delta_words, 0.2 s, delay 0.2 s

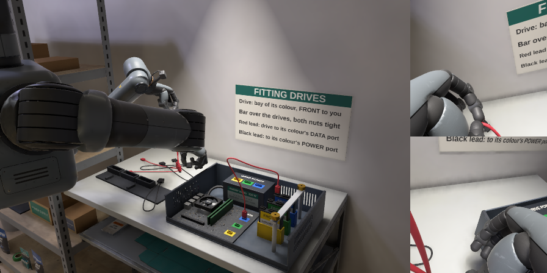R -69 517 1144, -24 92 32, 97 19 18, 26, tips 17 26 124, 25 68 125, 6 68 124, -13 40 67. L -130 334 1204, 31 95 -3, -29 6 -96, 0, tips 17 -38 107, 24 -51 109, 6 -45 65, -13 -42 58. Base. Camera 636, -1 34 94, 100 3 0

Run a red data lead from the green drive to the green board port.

R right 0 close 1t500500500i500500500m500500500r500500499 L right 0t500496499i499504497m500500500r500501501 B500500500
